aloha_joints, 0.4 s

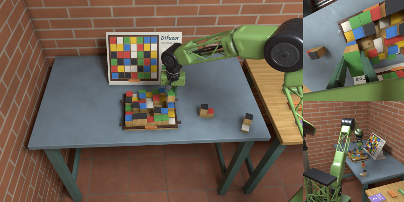R joints -14 33 94 0 54 -126, 846 198 143, -1 0 -100, 65 76 -1, 34. Torso joints 541. Base. Camera 221 805 1074, 52 -41 -75, -61 -80 1
[-0.247, 0.580, 1.634, -0.001, 0.935, -2.191, 0.33, 0.541, 0.000, 0.000, 0.000]

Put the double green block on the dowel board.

[-0.297, 0.657, 1.520, 0.000, 0.963, -2.237, 0.23, 0.541, 0.000, 0.000, 0.000]
